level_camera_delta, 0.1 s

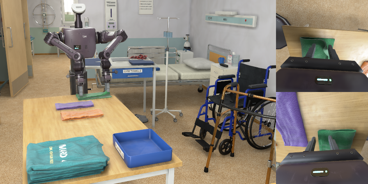R -440 645 2252, 7 98 -19, -34 21 92, 44. L -244 644 2358, 8 98 -20, 34 -21 -92, 44. Base. Camera 1530, 0 27 96, 100 0 0

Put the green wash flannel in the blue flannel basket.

R500470499502500501500 L501468498502500501500 B500500500
